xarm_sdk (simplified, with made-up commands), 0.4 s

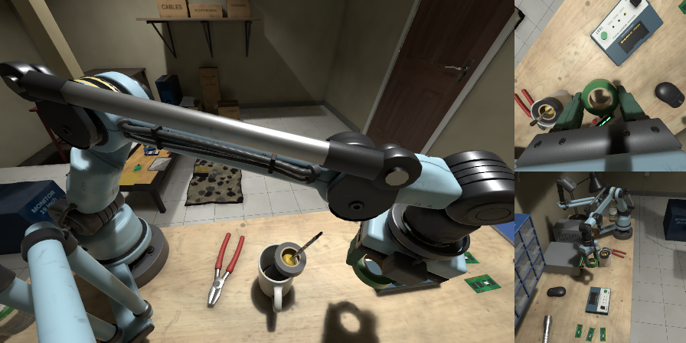R 301 -420 158, 15 5 -99, 30 -95 0, 60. Camera 61 -380 477, 55 55 -63, 71 -71 0
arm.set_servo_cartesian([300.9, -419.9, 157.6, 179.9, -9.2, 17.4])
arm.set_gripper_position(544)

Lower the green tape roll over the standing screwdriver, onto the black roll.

arm.set_servo_cartesian([295.5, -374.0, 218.2, 179.8, -8.5, -1.0])
arm.set_gripper_position(454)
